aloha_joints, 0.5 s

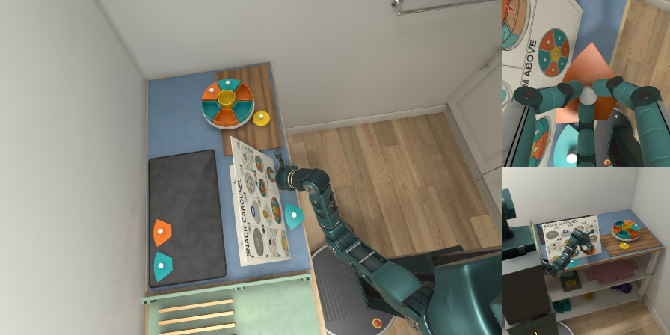R joints 69 35 108 22 -97 134, 282 -492 103, -4 -37 -93, -94 32 -8, 15, tips 0 -13 152, 14 8 152, -15 8 152. Torso joints 612. Base. Camera 425 -155 1117, -2 -37 -93, -97 21 -6
[1.211, 0.606, 1.880, 0.379, -1.690, 2.336, 0.10, 0.000, -0.013, 0.152, 0.014, 0.008, 0.152, -0.015, 0.008, 0.152, 0.612, 0.000, 0.000, 0.000]

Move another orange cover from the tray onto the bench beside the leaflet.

[1.345, 0.469, 1.840, 0.694, -1.624, 2.164, 0.00, 0.000, -0.006, 0.149, 0.003, 0.003, 0.147, -0.004, 0.003, 0.146, 0.612, 0.000, 0.000, 0.000]
